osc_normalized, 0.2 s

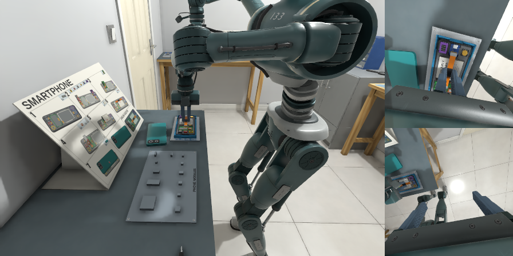R 359 -289 1131, 0 0 -100, 0 -100 0, 110. L 396 -26 894, 0 -1 -100, -100 -2 0, 11. Base. Camera 347 716 1280, 3 -86 -50, -100 -3 0

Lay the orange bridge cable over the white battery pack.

[0.000, 0.000, 0.000, 0.000, 0.000, 0.000, -1.00, 0.001, 0.000, -0.014, 0.000, 0.000, 0.000, 0.84, 0.000, 0.000, 0.000]
